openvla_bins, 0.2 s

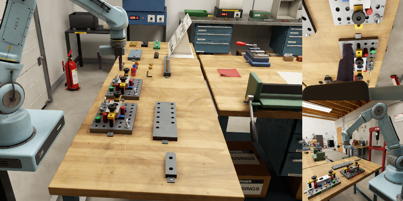R -137 -146 1128, -1 89 45, -99 3 -10, 72. Base. Camera 600, 2 -89 -45

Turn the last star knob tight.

done
